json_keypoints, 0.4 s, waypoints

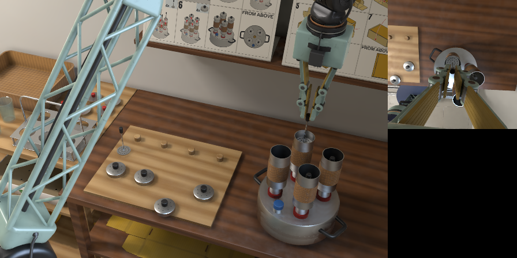R 671 -469 351, 0 1 -100, -8 -100 -1, 11. Camera -392 -537 1145, 72 27 -64, 34 -94 0
{"arm": {"points": [670.9, -469.5, 470.8, 671.9, -453.1, 350.9, 669.4, -484.3, 350.7]}}

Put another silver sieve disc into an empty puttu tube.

{"arm": {"points": [670.7, -469.5, 403.3, 671.6, -458.7, 283.4, 669.9, -479.0, 283.2]}}
